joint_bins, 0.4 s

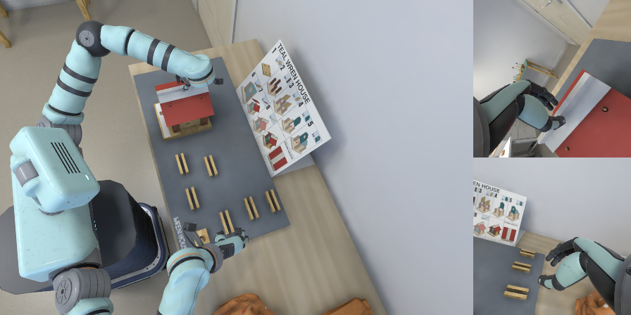R joints 138 98 -91 124 -109 78 -116, 498 -218 264, 13 43 -89, 96 -29 0, 28, tips 13 19 105, 20 60 106, 5 60 105. L joints 148 62 -125 87 -132 150 -122, 511 305 226, -26 -1 -97, 3 -100 0, 22, tips 13 -22 104, 18 -57 105, 3 -57 105. Torso joints 144. Base. Camera 419 -295 1044, 20 33 -92, 94 -33 9

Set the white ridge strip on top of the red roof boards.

128 128 128 128 128 128 128 91 128 128 128 128 128 128 128 128 128 146 162 138 148 122 102 124 83 128 128 128 128 128 128 128 128 128 128 128 128 128
